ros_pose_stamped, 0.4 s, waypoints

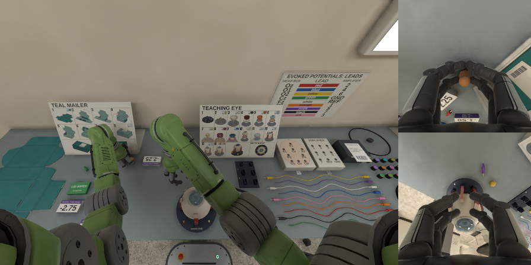R 377 72 193, -12 -9 -99, 62 -78 0, 18, tips 19 -17 147, 18 17 147, -18 17 146, -18 -17 146. L 541 390 21, 7 -10 -99, 84 55 0, 0, tips 18 9 143, 18 -6 142, -18 -17 146, -18 18 146. Base. Head 0 50. Camera 111 2 781, 64 0 -77, 0 -100 0
right_pose: {position: {x: 0.3772, y: 0.0721, z: 0.1928}, orientation: {x: 0.942, y: 0.328, z: -0.072, w: 0.022}}
right_gripper: {position: 0.0181}
right_thumb: {thumb_x: 0.0186, thumb_y: -0.0170, thumb_z: 0.1466}
right_index: {index_x: 0.0184, index_y: 0.0171, index_z: 0.1466}
right_middle: {middle_x: -0.0184, middle_y: 0.0173, middle_z: 0.1462}
right_ring: {ring_x: -0.0184, ring_y: -0.0171, ring_z: 0.1463}
left_pose: {position: {x: 0.5407, y: 0.3901, z: 0.0213}, orientation: {x: 0.474, y: 0.879, z: -0.028, w: 0.054}}
left_gripper: {position: 0.0000}
left_thumb: {thumb_x: 0.0184, thumb_y: 0.0090, thumb_z: 0.1433}
left_index: {index_x: 0.0184, index_y: -0.0055, index_z: 0.1419}
left_middle: {middle_x: -0.0184, middle_y: -0.0166, middle_z: 0.1460}
left_ring: {ring_x: -0.0184, ring_y: 0.0178, ring_z: 0.1458}
base: {forward: 0.0000, left: 0.0000, turn_left: 0.000}
head: {pan: 0.001, tilt: 0.873}

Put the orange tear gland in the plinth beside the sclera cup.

right_pose: {position: {x: 0.3857, y: 0.0562, z: 0.1906}, orientation: {x: 0.943, y: 0.323, z: -0.072, w: 0.022}}
right_gripper: {position: 0.0180}
right_index: {index_x: 0.0184, index_y: 0.0170, index_z: 0.1466}
right_middle: {middle_x: -0.0184, middle_y: 0.0176, middle_z: 0.1462}
right_ring: {ring_x: -0.0184, ring_y: -0.0178, ring_z: 0.1463}
left_pose: {position: {x: 0.5408, y: 0.3882, z: 0.0394}, orientation: {x: 0.474, y: 0.879, z: -0.028, w: 0.054}}
left_gripper: {position: 0.0157}
left_thumb: {thumb_x: 0.0184, thumb_y: 0.0160, thumb_z: 0.1464}
left_index: {index_x: 0.0184, index_y: -0.0158, index_z: 0.1468}
left_middle: {middle_x: -0.0184, middle_y: -0.0156, middle_z: 0.1470}
left_ring: {ring_x: -0.0184, ring_y: 0.0148, ring_z: 0.1471}
base: {forward: 0.0001, left: 0.0000, turn_left: 0.000}
head: {pan: -0.002, tilt: 0.873}
